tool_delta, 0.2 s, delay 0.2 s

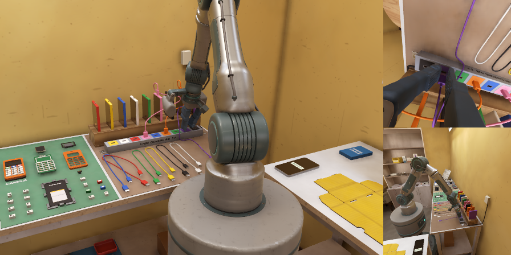R -11 569 1360, -15 95 26, -87 0 -50, 14. Base. Camera 622, 1 39 92, 100 -3 0

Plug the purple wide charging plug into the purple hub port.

R503500508500500500486 B500500500
